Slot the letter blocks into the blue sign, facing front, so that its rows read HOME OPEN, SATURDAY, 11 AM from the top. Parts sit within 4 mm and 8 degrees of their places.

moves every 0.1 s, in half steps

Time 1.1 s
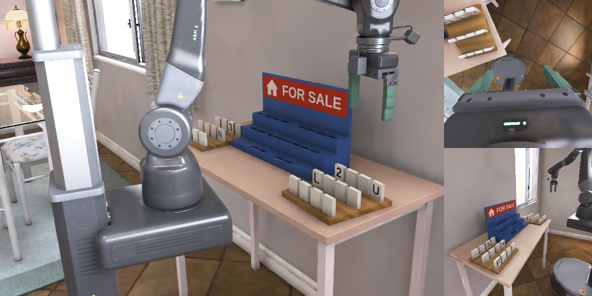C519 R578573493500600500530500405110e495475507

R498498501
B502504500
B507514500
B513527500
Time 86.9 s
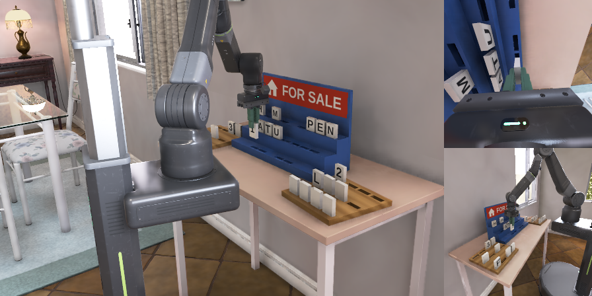C519 R525631665500600500415500447011e494498619

R502540499
R501536497
R499530498
R498524497
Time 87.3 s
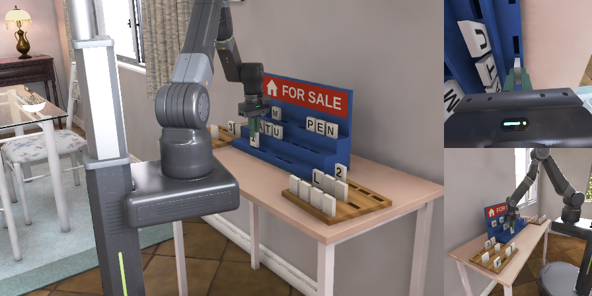C519 R526639665500600500415500447011e496503624

R499520498
R499516498
R499512498
hold
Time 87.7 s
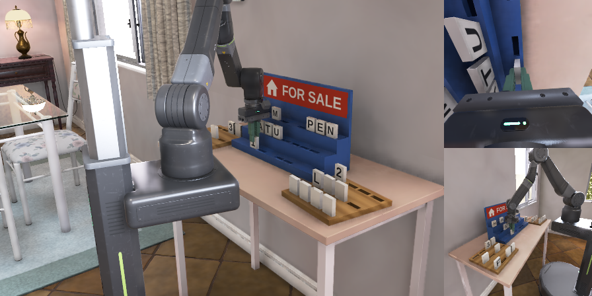C519 R526643665500600500415500447011e496506626

R501502497
hold
hold
R501502497500500500523
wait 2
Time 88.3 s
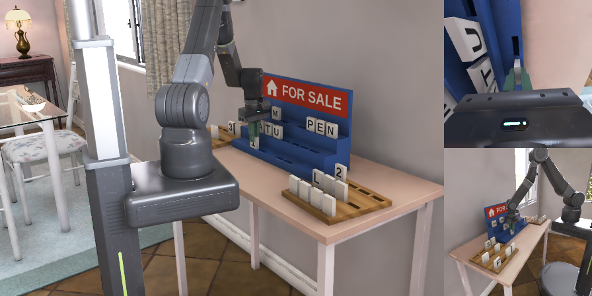C519 R526643665500600500415500447011e496506627

hold
R499500498
hold
hold
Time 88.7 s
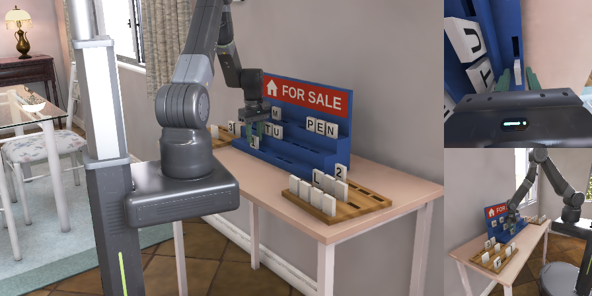C519 R526644665500600500415500447034e496506627

hold
R501476497
R496456500
R478452514
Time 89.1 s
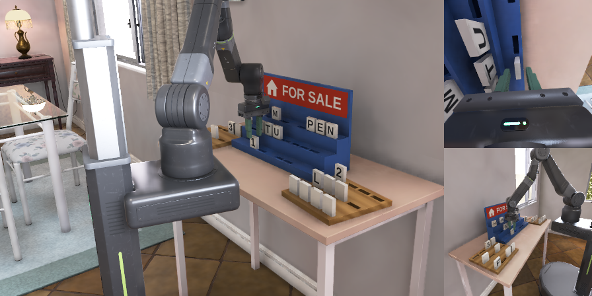C519 R525638666500600500415500447034e495503624

R454460529
R430472539
R412482544502500499500
R397490546
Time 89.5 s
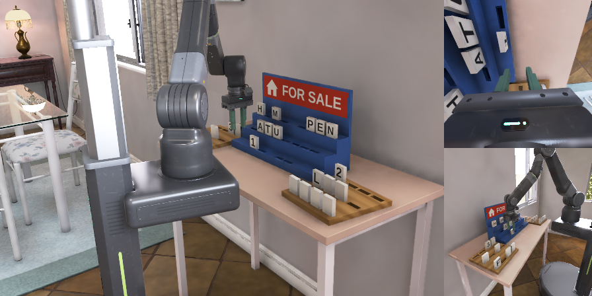C519 R508632675500600500415500447034e485500624

R389496548500500500500
R389504546
R395506540
R408508534
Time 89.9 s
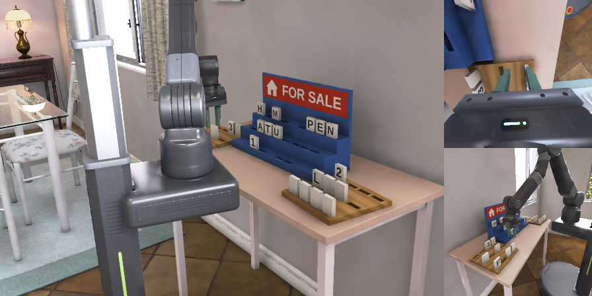C519 R485633685501600500415501447034e471503627

R427508527
R456504516
R481502507
R496500500
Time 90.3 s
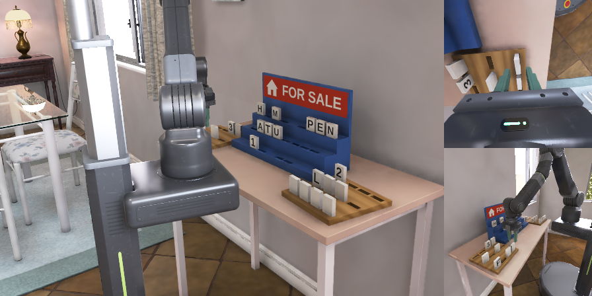C519 R476635689501600500415500447034e465505629

hold
hold
R502516499
R503534498
R503542498
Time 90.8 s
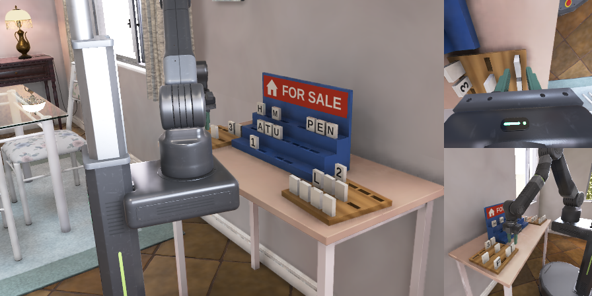C519 R476639689500600500415500447034e465507631

R501540497500500500466
R499528498
R499514498
hold
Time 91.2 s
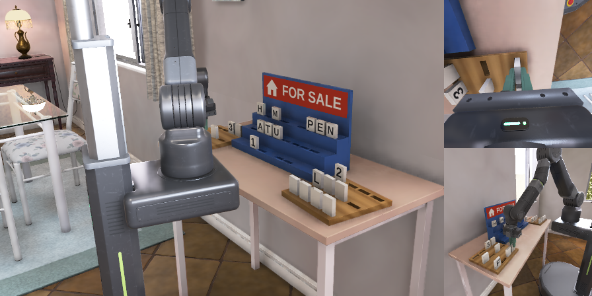C519 R476645689500600500415500447011e464511635

R501500497
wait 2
R501482497
R501464497
R502450499
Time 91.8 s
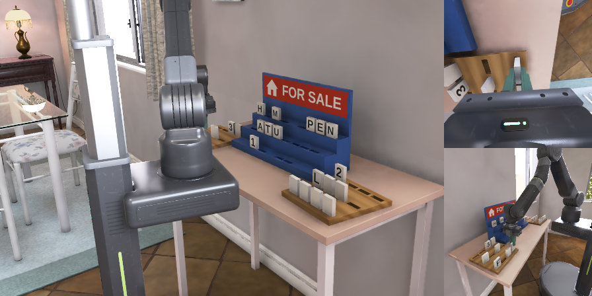C519 R476641689500600500415500447011e465509633

R505444497500496500500
R521446485500476500500
R539452468500452500500
R560460456500430500500
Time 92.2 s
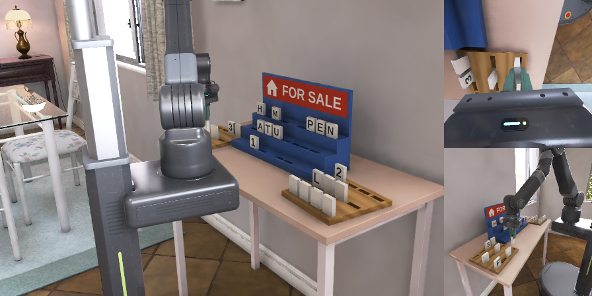C519 R481630685500600500427500432011e468501626

R575468443498414501500
R588474433498406501500
R595478429500402500500
R601482425500400500500
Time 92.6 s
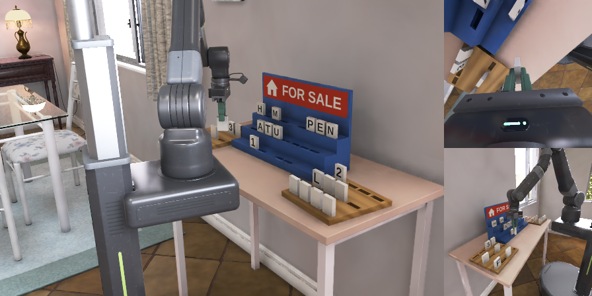C519 R499624671500600500488500401011e478493616

R605486423499398498500
R604488421499398498500
R604492421499398498500
R604494421499400498500
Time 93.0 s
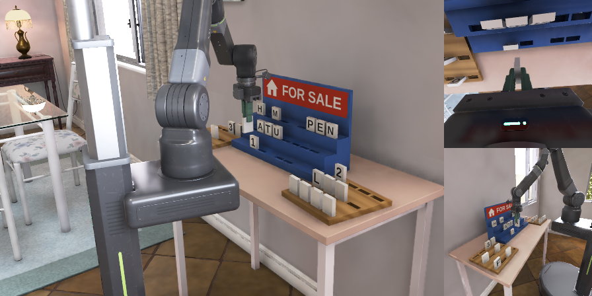C519 R522621654500600500561500421011e490489608

R604496421499400498500
R603498424500398500500
R600500426500398500500
R593500430501402497500
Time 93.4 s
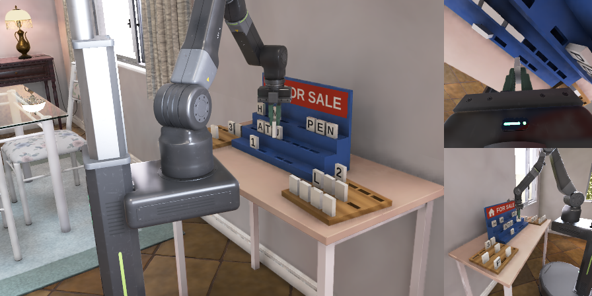C519 R545621637499600500599501486011e503488600

R584500438501406497500
R570500449499418498500
R554500459499434498500
R531500474499458498500
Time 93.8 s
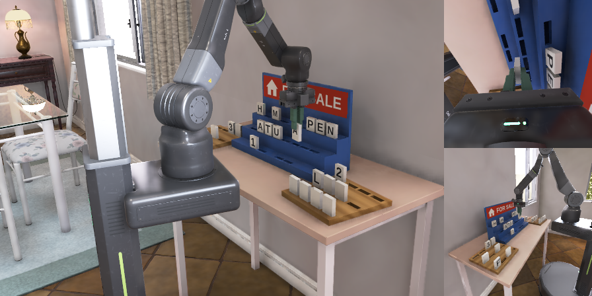C519 R560621625500600500589500546011e512489596

R511498488499480498500
R502498496
hold
hold
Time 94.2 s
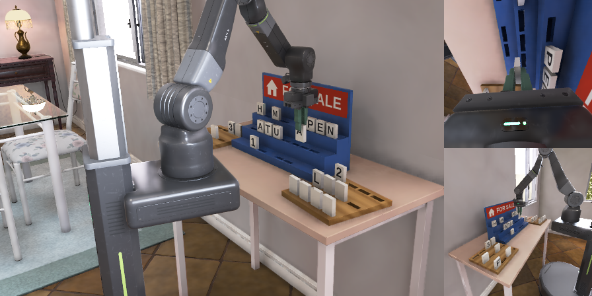C519 R562621624500600500585500553011e513489595

R511508507
R522520512
R518526510501500502500
R509526504
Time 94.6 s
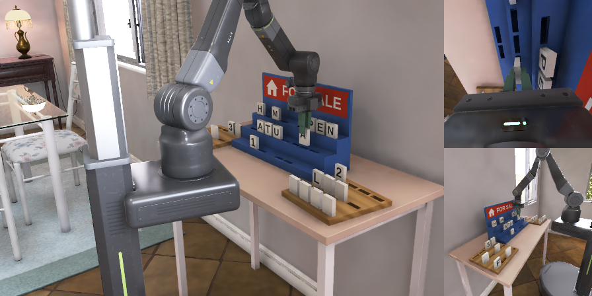C519 R566625626500600500585500553011e517493598

R502526499
R499526498
R496520498
R497516499
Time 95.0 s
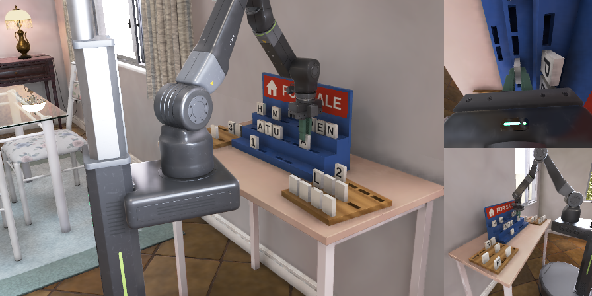C519 R566631626500600500585500553011e520496601

hold
hold
R499502498502500499523
hold
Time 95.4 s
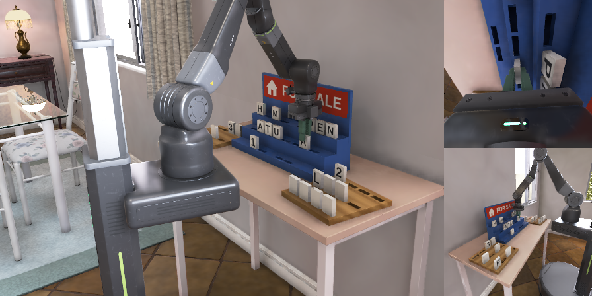C519 R566632626500600500585500553011e520496601

hold
hold
R499498498
hold
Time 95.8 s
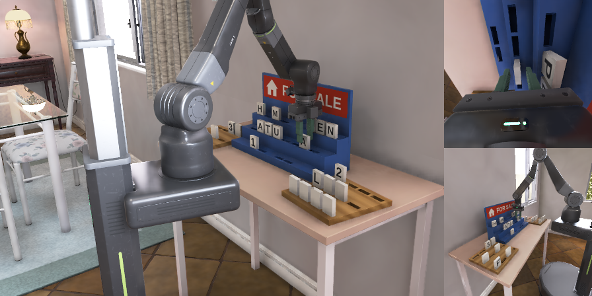C519 R566632626500600501585500553034e520497602

hold
hold
R499478498
R499458494
R503456475
